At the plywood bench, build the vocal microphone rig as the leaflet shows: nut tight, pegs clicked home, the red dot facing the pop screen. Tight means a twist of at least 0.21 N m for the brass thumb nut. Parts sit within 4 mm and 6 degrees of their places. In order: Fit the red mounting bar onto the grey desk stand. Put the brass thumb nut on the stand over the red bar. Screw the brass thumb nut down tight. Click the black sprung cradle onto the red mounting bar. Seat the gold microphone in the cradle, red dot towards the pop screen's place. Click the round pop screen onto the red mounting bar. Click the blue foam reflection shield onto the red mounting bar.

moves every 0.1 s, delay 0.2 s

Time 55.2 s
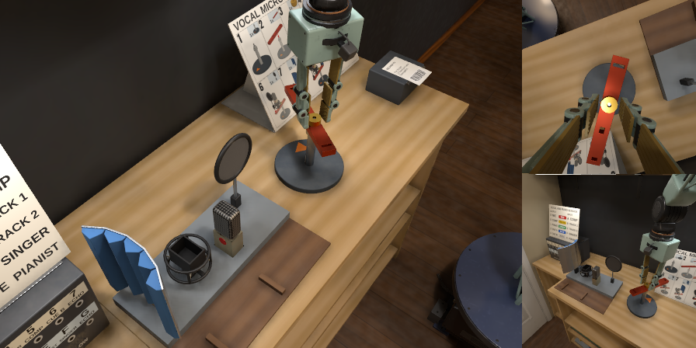C548 R531680453500600500416500446042e609506450

hold
hold
R500500500500500500460
R500500500500500500460
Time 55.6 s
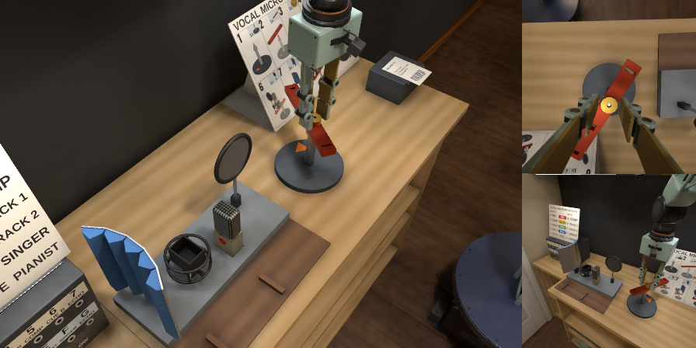C548 R531680453500600500425500433042e608506450

R500500500500500500460
R500500500500500500468
hold
hold
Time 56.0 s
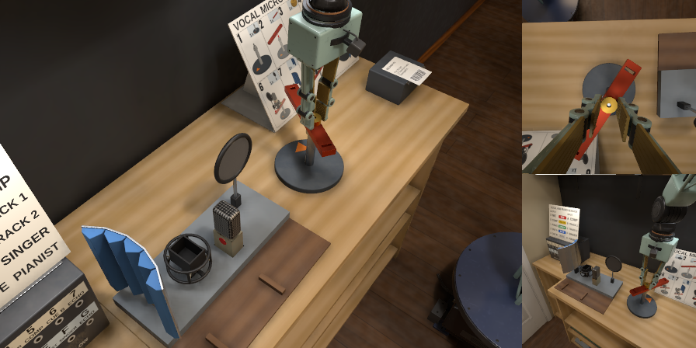C548 R531680453500600500426500433031e608506450

R500500500500503500500
R500500500500518500500
R500500500500534500500
R500500500500542500500
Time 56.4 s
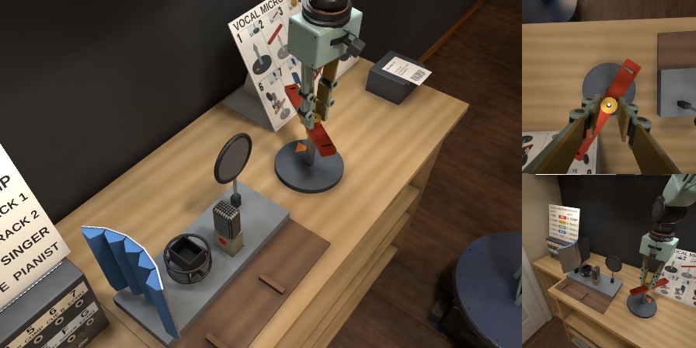C548 R531680453500600500419500441031e608506450

R500500500500543500500
R500500500500544500500
R500500500500544500500
R500500500500544500500
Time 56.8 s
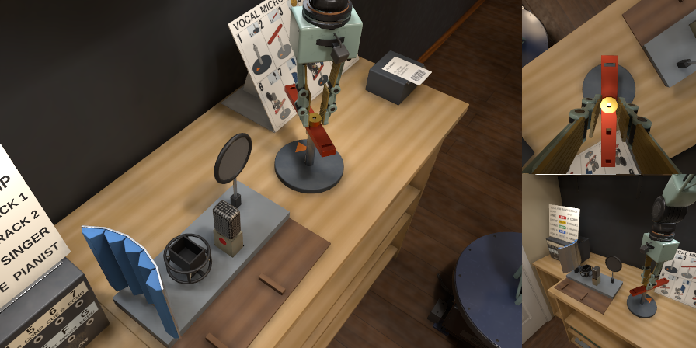C548 R531680453500600500400500498031e609506450

R500500500500544500500
R500500500500544500500
R500500500500544500500
R500500500500544500500
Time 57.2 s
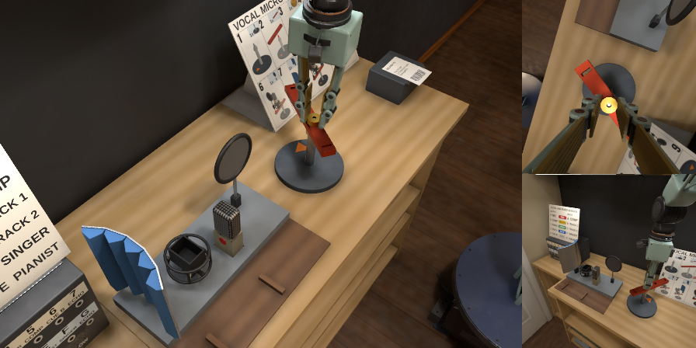C548 R531680453500600500418500557031e609506450

R500500500500543500500
R500500500500543500500
R500500500500544500500
R500500500500544500500
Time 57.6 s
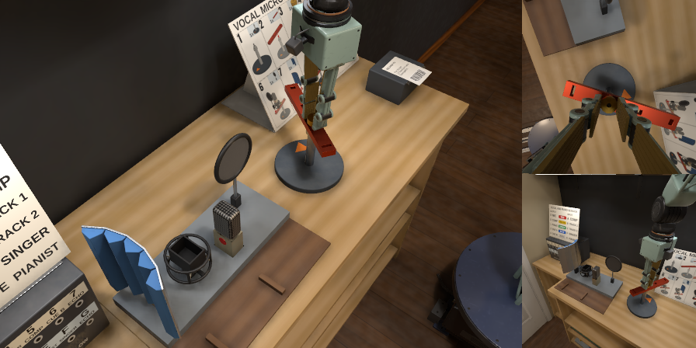C548 R531680453500600500467500594031e609506450

R500500500500544500500
R500500500500544500500
R500500500500544500500
R500500500500544500500
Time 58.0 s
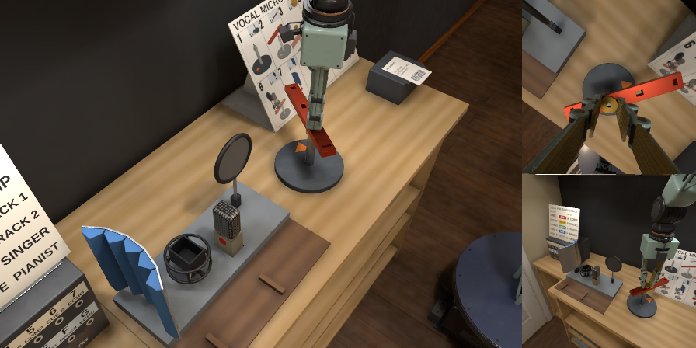C548 R531680453500600500529500596031e608506450

R500500500500544500500
R500500500500544500500
R500500501500544500500
R500499501500543500500
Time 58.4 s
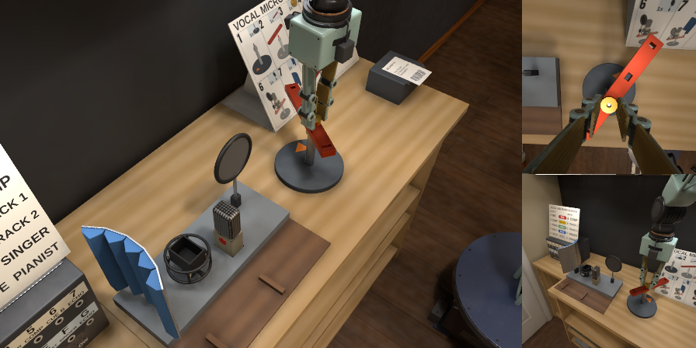C548 R531680453500600500584500554031e608506450

R500499501500544500500
R500499500500544500500
R500499500500544500500
R500499500500544500500
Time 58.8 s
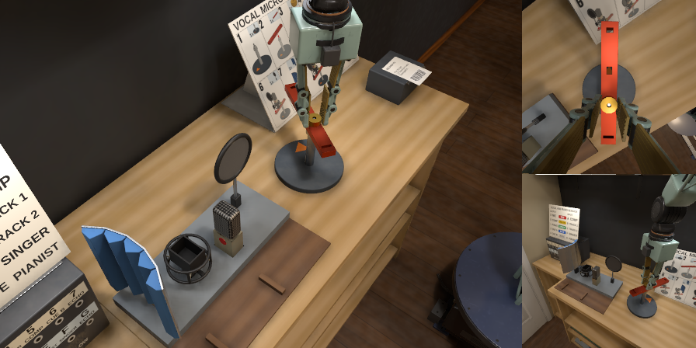C548 R531680453500600500600500502031e608506450

R500499501500543500500
R500499501500538500500
R500499501500533500500
R500499500500530500500
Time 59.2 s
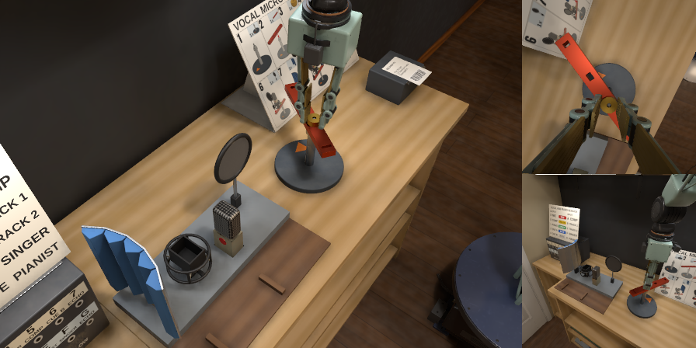C548 R531680453500600500584500446031e608507450

R500499500500528500500
R499499500500517500500
hold
hold
